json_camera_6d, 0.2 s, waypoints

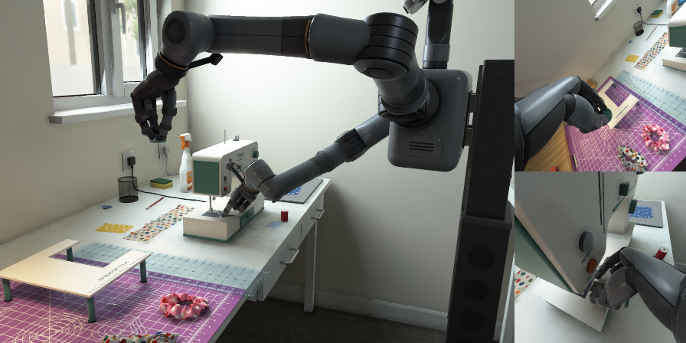R -101 135 1416, -61 76 21, 22 -8 97, 15, tips 17 24 124, 25 68 125, 6 44 73, -13 40 65. L -208 -83 886, 0 98 21, 83 12 -54, 5, tips 17 -36 123, 25 -58 125, 6 -56 125, -14 -42 56. Base. Camera 549, 1 -97 -23
{"right": {"position": [-0.101, 0.135, 1.416], "rotation": [-0.760, -0.639, 0.122, 0.224, -0.082, 0.971], "gripper": 0.015, "thumb": [0.017, 0.024, 0.124], "index": [0.025, 0.068, 0.125], "middle": [0.006, 0.044, 0.073], "ring": [-0.013, 0.040, 0.065]}, "left": {"position": [-0.208, -0.083, 0.886], "rotation": [0.553, -0.171, 0.815, 0.833, 0.119, -0.540], "gripper": 0.005, "thumb": [0.017, -0.036, 0.123], "index": [0.025, -0.058, 0.125], "middle": [0.006, -0.056, 0.125], "ring": [-0.014, -0.042, 0.056]}, "base": [0.000, 0.000, 0.000]}

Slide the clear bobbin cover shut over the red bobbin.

{"right": {"position": [-0.096, 0.130, 1.413], "rotation": [-0.760, -0.639, 0.122, 0.224, -0.082, 0.971], "gripper": 0.015, "thumb": [0.017, 0.024, 0.124], "index": [0.025, 0.068, 0.125], "middle": [0.006, 0.044, 0.074], "ring": [-0.013, 0.040, 0.065]}, "left": {"position": [-0.208, -0.083, 0.886], "rotation": [0.553, -0.171, 0.815, 0.833, 0.119, -0.540], "gripper": 0.000, "thumb": [0.019, -0.054, 0.117], "index": [0.024, -0.049, 0.122], "middle": [0.006, -0.048, 0.121], "ring": [-0.013, -0.042, 0.057]}, "base": [0.000, 0.000, 0.000]}
